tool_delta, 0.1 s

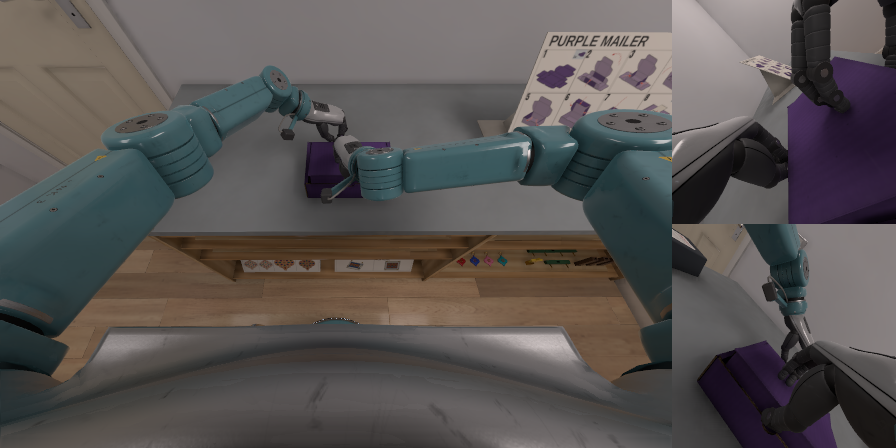R 17 430 368, -7 96 26, -23 -27 94, 46, tips 15 16 124, 21 77 125, 4 77 125. L 1 467 499, 20 98 6, -94 20 -29, 0, tips 13 -46 123, 21 -50 125, 3 -50 125. Base. Head 0 63. Camera 1278, 0 89 45, 100 0 0

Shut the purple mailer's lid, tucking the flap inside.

R500496503504500500499t500499500i500502500m500502500 L500500500t505477488i498517492m501508496
